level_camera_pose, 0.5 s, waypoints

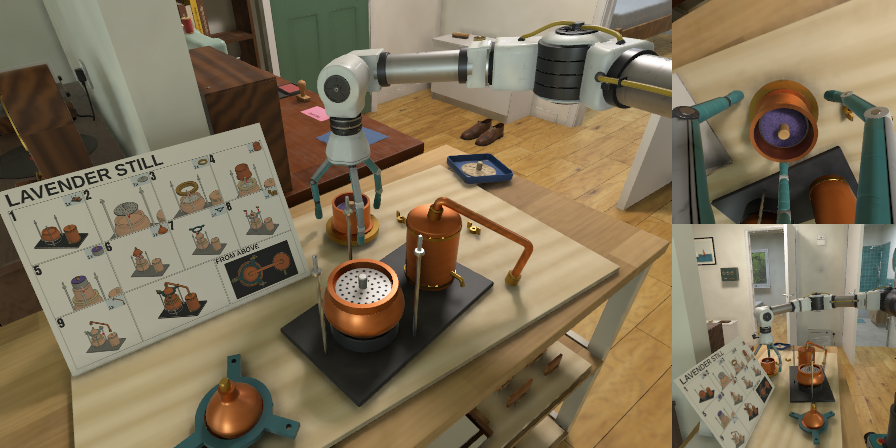R 0 521 741, 1 100 -1, 95 -1 -31, 135, tips 0 -74 200, 64 37 200, -64 37 200. Base. Camera 1329, -4 58 81, 100 7 0
R500630435501600499595499469135t500500500i500500500m500500500 B500500500

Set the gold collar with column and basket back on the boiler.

R500635435500600499595499469135
